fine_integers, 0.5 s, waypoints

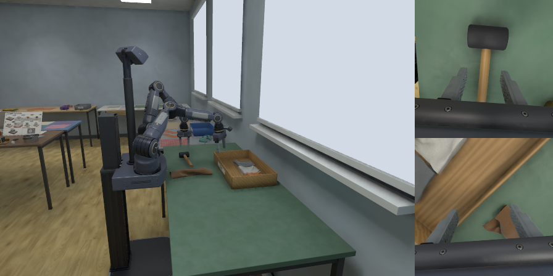R 554 8 188, 14 0 -99, -65 -76 -10, 80. L 338 381 122, 0 0 -100, 99 11 0, 51. Base. Camera 144 -1588 688, 19 95 -25, 98 -19 0
55366,850,18842,-28879,10716,-2077,8032,33768,38109,12196,-20936,-23376,48,5118,0,0,0

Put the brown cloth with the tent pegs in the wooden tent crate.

49556,2544,17685,-30559,5983,-1199,8332,33761,38116,12200,-20934,-23375,35,5118,3,5,1
